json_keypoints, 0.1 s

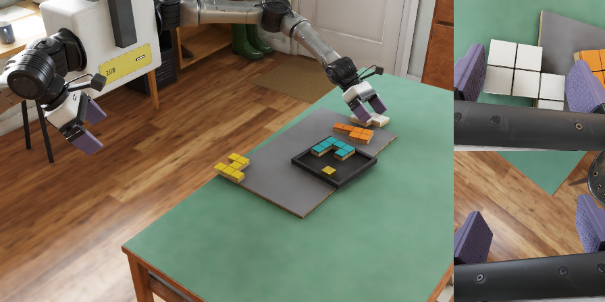R 488 -409 1122, 29 43 -86, 72 -69 -10, 94. L 727 441 840, 80 -15 -58, -6 -98 17, 88. Base. Camera 1321 -914 1692, -55 61 -57, 76 65 -5
{"right": {"points": [453.1, -460.7, 1224.7, 446.7, -370.1, 1127.7, 528.8, -448.4, 1116.2]}, "left": {"points": [630.9, 458.8, 908.9, 723.9, 387.4, 849.1, 730.8, 493.9, 830.7]}, "base": [0.0, 0.0, 0.000]}

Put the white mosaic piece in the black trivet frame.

{"right": {"points": [453.1, -460.6, 1224.8, 446.7, -370.1, 1127.8, 528.8, -448.4, 1116.2]}, "left": {"points": [636.9, 436.5, 935.2, 729.5, 370.0, 873.4, 736.7, 466.8, 858.1]}, "base": [0.0, 0.2, 0.000]}
